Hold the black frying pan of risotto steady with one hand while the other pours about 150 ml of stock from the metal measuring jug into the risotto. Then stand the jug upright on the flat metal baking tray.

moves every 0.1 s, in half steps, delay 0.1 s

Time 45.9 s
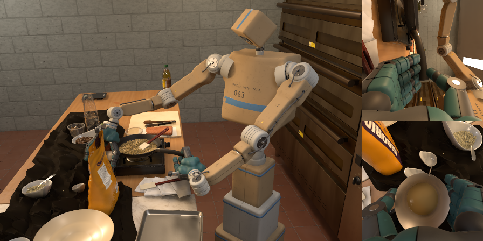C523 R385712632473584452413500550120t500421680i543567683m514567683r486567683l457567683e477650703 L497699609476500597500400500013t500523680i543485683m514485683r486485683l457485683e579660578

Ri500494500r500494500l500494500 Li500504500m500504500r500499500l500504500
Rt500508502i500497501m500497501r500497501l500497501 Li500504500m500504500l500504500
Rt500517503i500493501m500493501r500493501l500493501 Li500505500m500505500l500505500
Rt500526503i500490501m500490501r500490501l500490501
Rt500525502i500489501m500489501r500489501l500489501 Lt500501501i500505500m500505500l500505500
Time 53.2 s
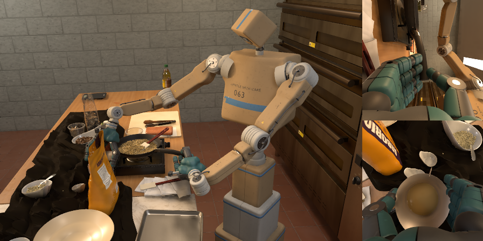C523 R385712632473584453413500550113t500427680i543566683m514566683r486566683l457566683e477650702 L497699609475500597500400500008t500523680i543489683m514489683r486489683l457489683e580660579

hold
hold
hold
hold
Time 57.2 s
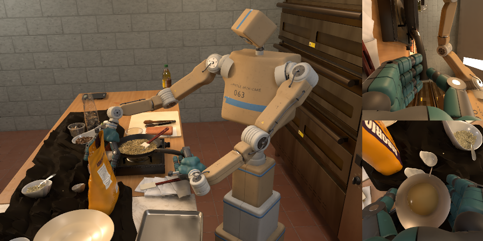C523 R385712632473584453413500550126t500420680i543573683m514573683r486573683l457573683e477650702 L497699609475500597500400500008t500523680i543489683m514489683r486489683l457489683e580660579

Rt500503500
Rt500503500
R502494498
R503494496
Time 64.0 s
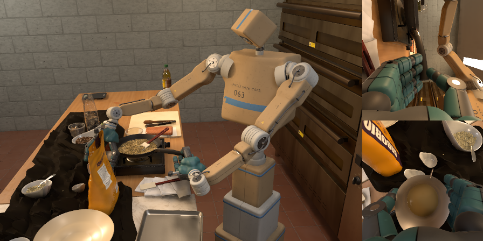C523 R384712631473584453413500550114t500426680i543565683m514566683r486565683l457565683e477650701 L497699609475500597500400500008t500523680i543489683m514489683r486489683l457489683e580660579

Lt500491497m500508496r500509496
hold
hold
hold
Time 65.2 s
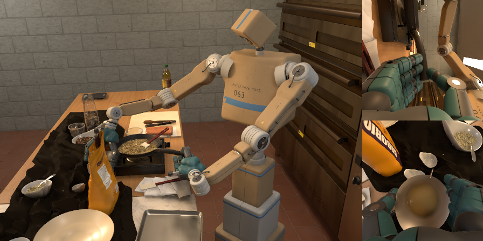C523 R384712631473584453413500550114t500426680i543565683m514565683r486565683l457565683e477650701 L497699609475500597500400500008t500523680i543489683m514489683r486489683l457489683e580660579

hold
hold
R504482501
R504468499
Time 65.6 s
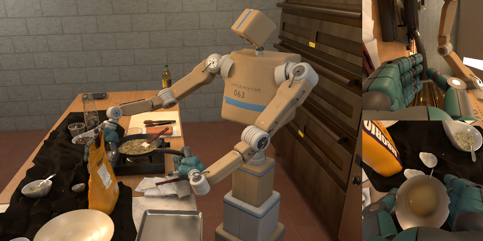C523 R384712631473584453413500550114t500426680i543565683m514565683r486565683l457565683e477650701 L497699609475500597500400500008t500523680i543489683m514489683r486489683l457489683e580660579

R502452498500498500500 L511490504
R504442499500496500500 L511490504
R506432501500494500500
R509428497500490500500
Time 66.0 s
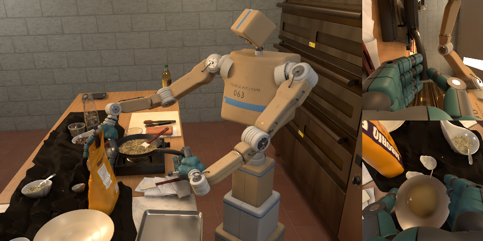C523 R384705630474584452413501549114t500426680i543565683m514565683r486565683l457565683e475648703 L497699609475500597500400500008t500523680i543489683m514489683r486489683l457489683e580661579

R509424495500486502500
R513422494500482502500
R517420493500478500500
R521422494500474500500
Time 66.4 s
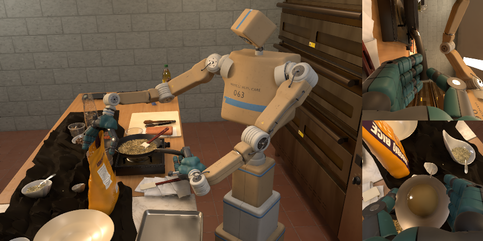C523 R386691629478584450408500540114t500426680i543565683m514565683r486565683l457565683e472642706 L497699609475500597500400500008t500523680i543489683m514489683r486489683l457489683e580661579

R527428495500474500500
R531432495498474500500
R537434496496474499500
R543436499496476501500
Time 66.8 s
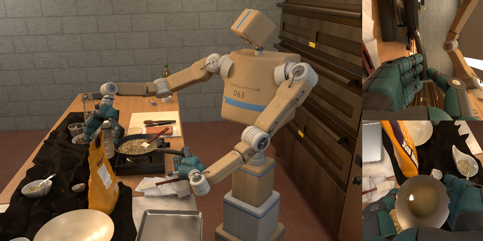C523 R391677627489583446402500521114t500426680i543565683m514565683r486565683l457565683e469635707 L497699609475500597500400500008t500523680i543489683m514489683r486489683l457489683e580661579

R549440500495476503500
R554446503493476503500
R560456504489478502500
R561470509485480504500
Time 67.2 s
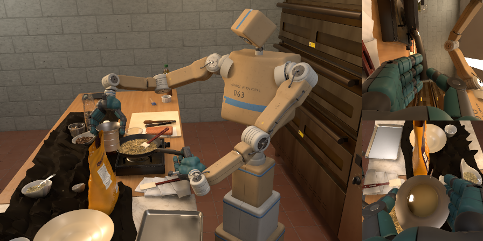C523 R401665626498581441400499502114t500426680i543565683m514565683r486565683l457565683e469630713 L497699609475500597500400500008t500523680i543489683m514489683r486489683l457489683e580661579

R559484510485480504500 Lt500489496m500509496
R555496512485480505500
R551506511483482505500 Lt500487496i500507497r500510496l500507497
R547514510481484505500 Lt500491497i500506498m500508496r500508496l500506498
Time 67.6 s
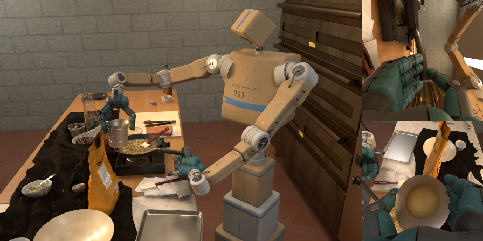C523 R413662627505574433401494487114t500426680i543565683m514565683r486565683l457565683e473627726 L497699609475500597500400500008t500523680i543489683m514489683r486489683l457489683e580661579

R541518511483486507500 Lt500488496i500507497m500509496r500509496
R537518510484486507500 Lt500486495m500510495r500510495l500507497
R531514509485486505500 Lt500487496m500509496
R527510507487488506500 Lt500486495
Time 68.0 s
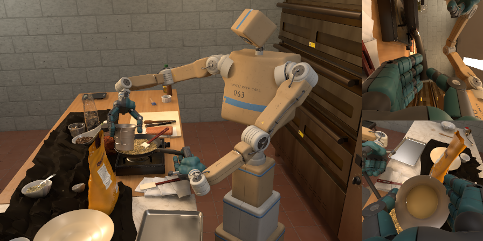C523 R422667629509566425404487476113t500426680i543565683m514565683r486565683l457565683e478627735 L497699609475500597500400500008t500523680i543489683m514489683r486489683l457489683e580661579

R521506506489492506500 Lt500484494i500508497m500510495r500511495l500508497
R517500505489494504500 Lt500486495i500507497m500510496r500510496l500507497
R513494504491496503500 Lt500485495i500508497l500508497
R511492504493496503500 Lt500484494r500511495
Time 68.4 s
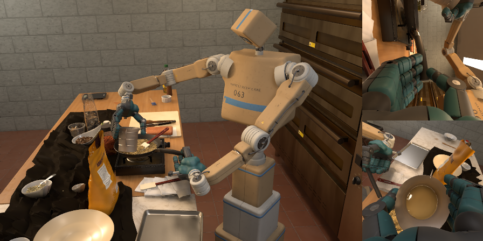C523 R426670630513559420406480471113t500426680i543565683m514565683r486565683l457565683e481628738 L497699609475500597500400500008t500523679i543489683m514489683r486489683l457489683e580661579

R510490504
hold
hold
hold
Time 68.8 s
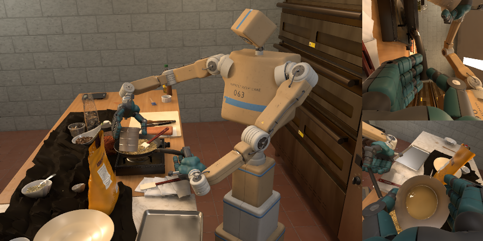C523 R427670630513556418407479470113t500426680i543565683m514565683r486565683l457565683e482628739 L497699609475500597500400500008t500523679i543489683m514489683r486489683l457489683e580661579

hold
hold
hold
hold
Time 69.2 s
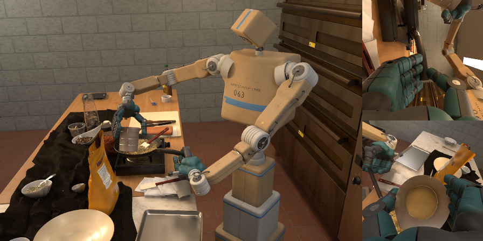C523 R427670630514556419407479470113t500426680i543565683m514565683r486565683l457565683e482628739 L497699609475500597500400500008t500523679i543489683m514489683r486489683l457489683e580661579

hold
hold
hold
Lt500486495r500510495
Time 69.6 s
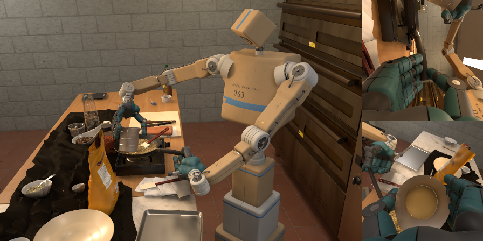C523 R427670630514556419407479470113t500426680i543565683m514565683r486565683l457565683e482628739 L497699609475500597500400500008t500523679i543489683m514489683r486489683l457489683e580661579

hold
Lt500484494r500511495
hold
hold
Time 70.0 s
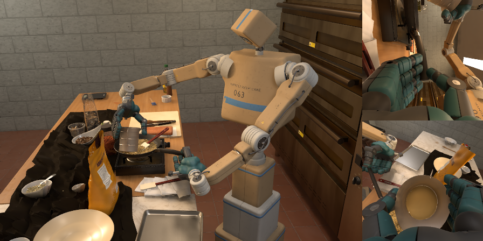C523 R427670630514556419407479470113t500426680i543565683m514565683r486565683l457565683e482628739 L497699609475500597500400500008t500523679i543489683m514489683r486489683l457489683e580661579

hold
hold
hold
Lt500487495i500507497r500510495l500507497
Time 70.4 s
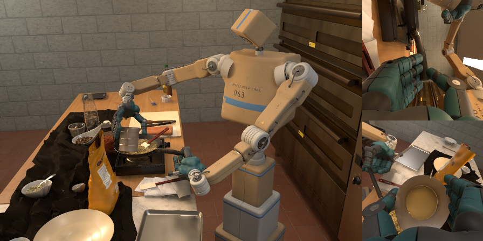C523 R427670630514556419407479470113t500426680i543565683m514565683r486565683l457565683e482628739 L497699609475500597500400500008t500523679i543489683m514489683r486489683l457489683e580661579

Lt500485494i500508497r500511495l500508497
Lt500486495
Lt500490497i500506498m500508496r500509496l500506498
Lt500488496i500507497m500509496l500507497
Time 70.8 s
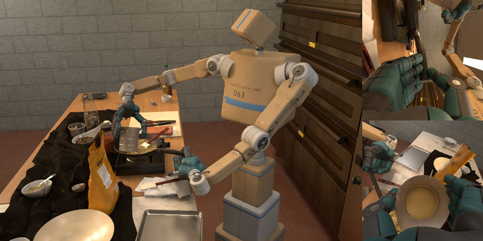C523 R427670630514556419407479470113t500426680i543565683m514565683r486565683l457565683e482628739 L497699609475500597500400500008t500523679i543489683m514489683r486489683l457489683e580661579

hold
Lt500489497i500506498m500508497l500506498
Lt500488496m500509496
Lt500489497m500508497
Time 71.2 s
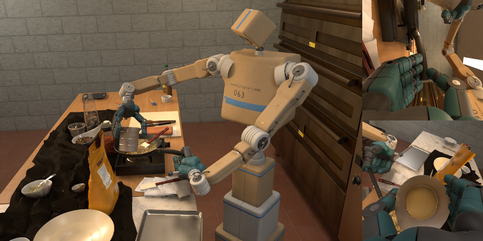C523 R427670630514556419407479470113t500426680i543565683m514565683r486565683l457565683e482628739 L497699609475500597500400500008t500523680i543489683m514489683r486489683l457489683e580661579

Lt500490497
hold
hold
hold
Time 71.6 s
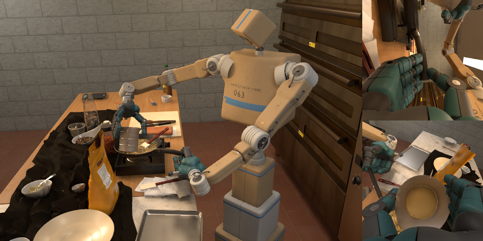C523 R427670630514556419407479470113t500426680i543565683m514565683r486565683l457565683e482628739 L497699609475500597500400500008t500523680i543489683m514489683r486489683l457489683e580661579

hold
hold
hold
hold
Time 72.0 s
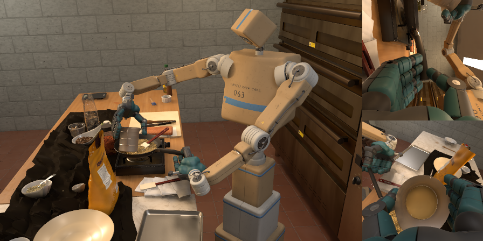C523 R427670630514556419407479470113t500426680i543565683m514565683r486565683l457565683e482628739 L497699609475500597500400500008t500523680i543489683m514489683r486489683l457489683e580661579

hold
hold
hold
hold
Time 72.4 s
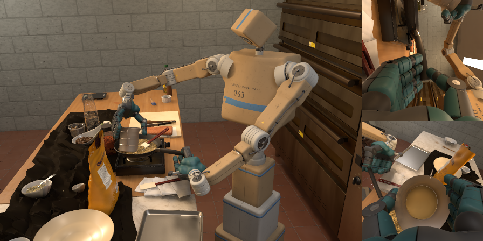C523 R427670630514556419407479470113t500426680i543565683m514565683r486565683l457565683e482628739 L497699609475500597500400500008t500523680i543489683m514489683r486489683l457489683e580661579

hold
hold
hold
hold
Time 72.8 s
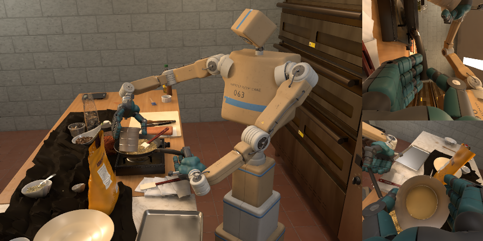C523 R427670630514556419407479470113t500426680i543565683m514565683r486565683l457565683e482628739 L497699609475500597500400500008t500523680i543489683m514489683r486489683l457489683e580661579

hold
hold
hold
hold
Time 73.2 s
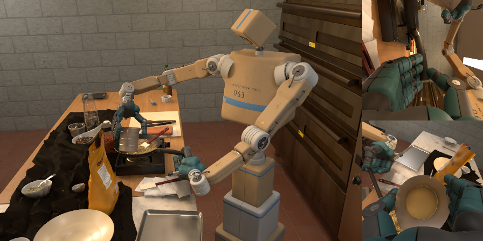C523 R427670630514556419407479470113t500426680i543565683m514565683r486565683l457565683e482628739 L497699609475500597500400500008t500523680i543489683m514489683r486489683l457489683e580661579

hold
hold
hold
hold
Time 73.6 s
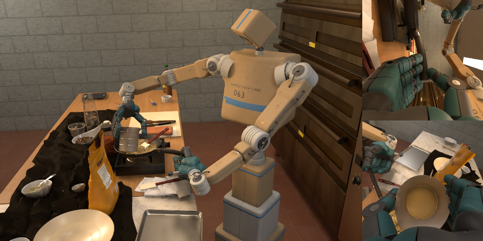C523 R427670630514556419407479470113t500426680i543565683m514565683r486565683l457565683e482628739 L497699609475500597500400500008t500523680i543489683m514489683r486489683l457489683e580661579

hold
hold
hold
hold
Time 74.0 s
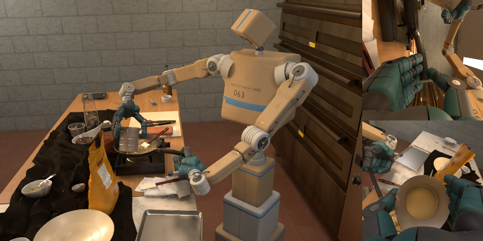C523 R427670630514556419407479470113t500426680i543565683m514565683r486565683l457565683e482628739 L497699609475500597500400500008t500523680i543489683m514489683r486489683l457489683e580661579

hold
hold
hold
hold
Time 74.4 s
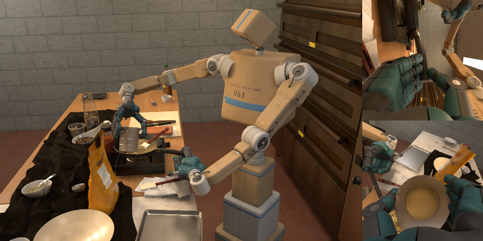C523 R427670630514556419407479470113t500426680i543565683m514565683r486565683l457565683e482628739 L497699609475500597500400500008t500523680i543489683m514489683r486489683l457489683e580661579

hold
hold
hold
hold
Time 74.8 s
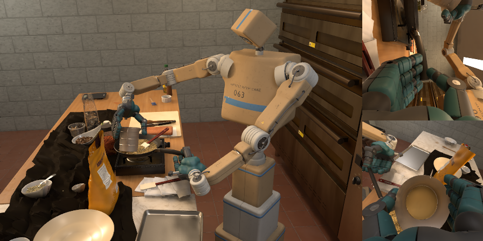C523 R427670630514556419407479470113t500426680i543565683m514565683r486565683l457565683e482628739 L497699609475500597500400500008t500523680i543489683m514489683r486489683l457489683e580661579

hold
hold
hold
hold
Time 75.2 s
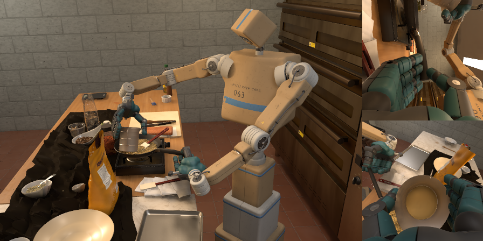C523 R427670630514556419407479470113t500426680i543565683m514565683r486565683l457565683e482628739 L497699609475500597500400500008t500523680i543489683m514489683r486489683l457489683e580661579

hold
hold
hold
hold
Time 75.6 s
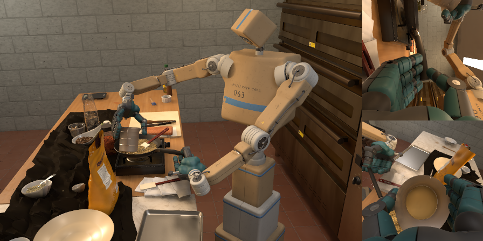C523 R427670630514556419407479470113t500426680i543565683m514565683r486565683l457565683e482628739 L497699609475500597500400500008t500523680i543489683m514489683r486489683l457489683e580661579

hold
hold
hold
hold
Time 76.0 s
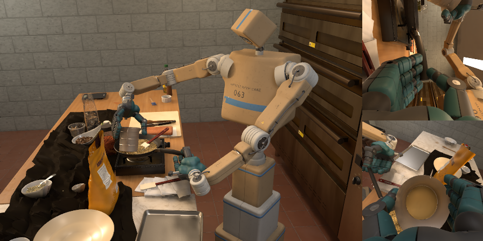C523 R427670630514556419407479470113t500426680i543565683m514565683r486565683l457565683e482628739 L497699609475500597500400500008t500523680i543489683m514489683r486489683l457489683e580661579

hold
hold
hold
hold
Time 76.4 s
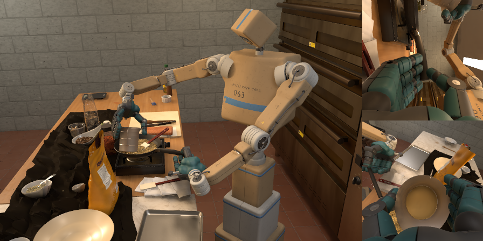C523 R427670630514556419407479470113t500426680i543565683m514565683r486565683l457565683e482628739 L497699609475500597500400500008t500523680i543489683m514489683r486489683l457489683e580661579

hold
hold
hold
hold
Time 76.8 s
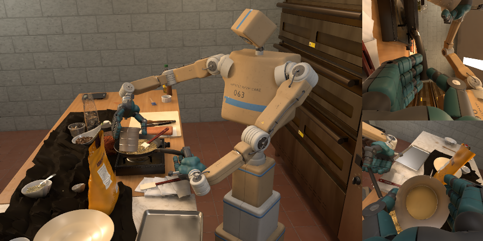C523 R427670630514556419407479470113t500426680i543565683m514565683r486565683l457565683e482628739 L497699609475500597500400500008t500523680i543489683m514489683r486489683l457489683e580661579

hold
hold
hold
hold
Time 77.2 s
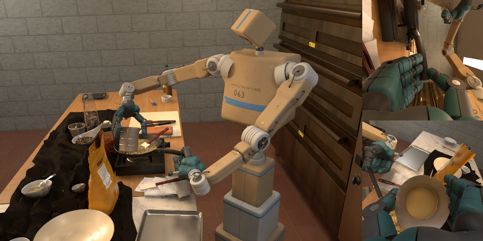C523 R427670630514556419407479470113t500426680i543565683m514565683r486565683l457565683e482628739 L497699609475500597500400500008t500523680i543489683m514489683r486489683l457489683e580661579

hold
R505492505491500505500
R505492507481500505500
R507494509477500504500
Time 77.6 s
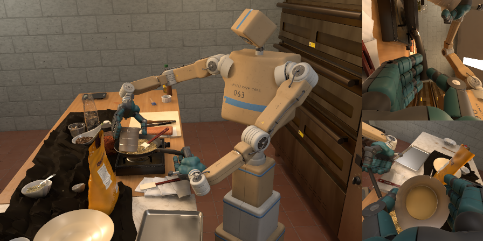C523 R427670630513554417407477470113t500426680i543565683m514565683r486565683l457565683e482628740 L497699609475500597500400500008t500523680i543489683m514489683r486489683l457489683e580661579

R507496509479500504500
R505496507481500505500
R505496505483500503500
R507496505485500504500
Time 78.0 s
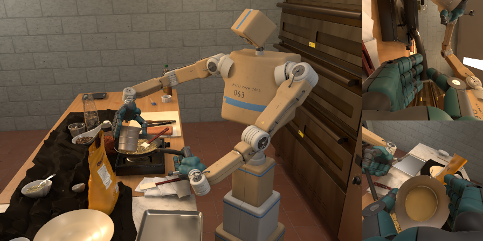C523 R427670632512541410408470474113t500426680i543565683m514565683r486565683l457565683e486631742 L497699609475500597500400500008t500523680i543489683m514489683r486489683l457489683e580661579

R507496507485500504500
R507498507485500504500 Lt500489496
R505498507485500504500 Lt500490497r500508497
R505496507485500504500
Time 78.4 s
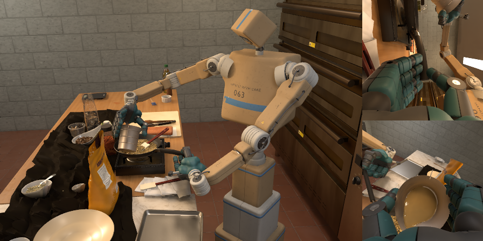C523 R427671633511531406409465478113t500426680i543565683m514565683r486565683l457565683e488634743 L497699609475500597500400500008t500523680i543489683m514489683r486489683l457489683e580661579

R507496507485502504500
R507498507485502504500
R507500507486500502500
R507500507486498502500
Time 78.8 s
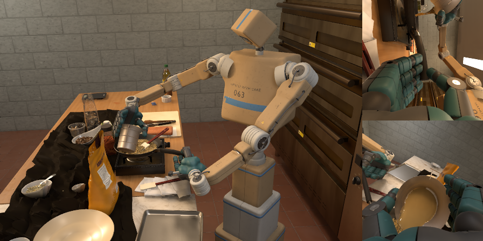C523 R428671634509521403410461483113t500426680i543565683m514565683r486565683l457565683e490638743 L497699609475500597500400500008t500523680i543489683m514489683r486489683l457489683e580661579

R505498507487500504500
R505496505491500503500
R506494501496500501500
hold
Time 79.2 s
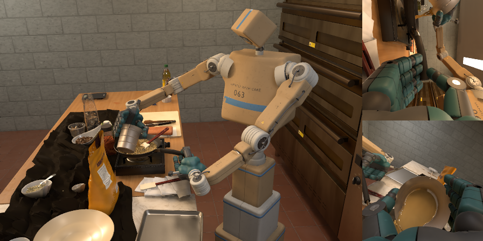C523 R428672635510513401410459486113t500427680i543565683m514565683r486565683l457565683e492642741 L497699609475500597500400500008t500523680i543489683m514489683r486489683l457489683e580661579

hold
hold
hold
hold
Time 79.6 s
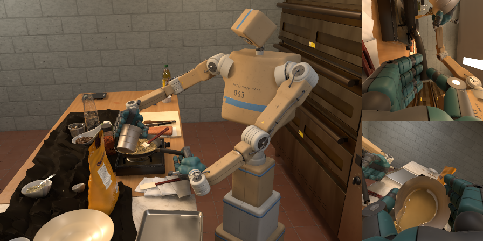C523 R428672635510513401410459486113t500427680i543565683m514565683r486565683l457565683e492643741 L497699609475500597500400500008t500523680i543489683m514489683r486489683l457489683e580661579

hold
hold
hold
hold
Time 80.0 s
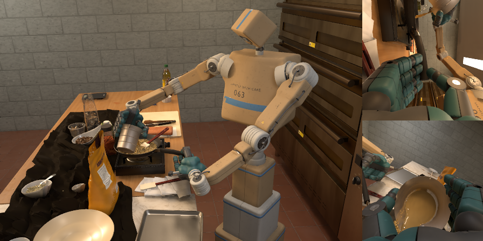C523 R428672635510513401410459486113t500427680i543565683m514565683r486565683l457565683e492643741 L497699609475500597500400500008t500523680i543489683m514489683r486489683l457489683e580661579

hold
hold
hold
hold
